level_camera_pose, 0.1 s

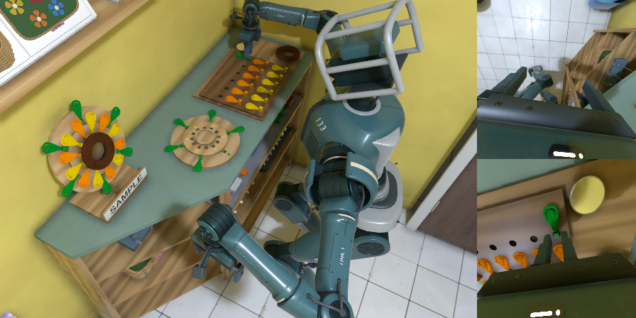R 66 989 1367, -1 100 1, 43 0 90, 20. L -27 905 399, 0 100 1, -80 0 60, 110. Base. Camera 1840, 2 78 63, 100 -3 0
R516747592499600501543500590020 L493726350500600501420500560110 B500500500

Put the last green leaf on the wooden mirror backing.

R516749592499600501543500590020
